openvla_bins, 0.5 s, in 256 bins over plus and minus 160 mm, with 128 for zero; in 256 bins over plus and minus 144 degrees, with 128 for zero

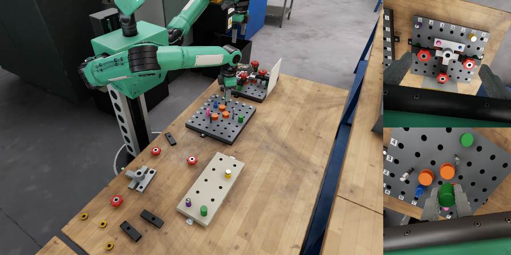R 166 -144 1150, 4 74 68, 10 67 -73, 23. L 253 -492 1321, 3 74 67, 51 -59 62, 110. Base. Camera 824, -4 -74 -67

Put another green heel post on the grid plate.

150 81 200 128 127 127 0 128 128 128 128 128 128 255 128 128 128
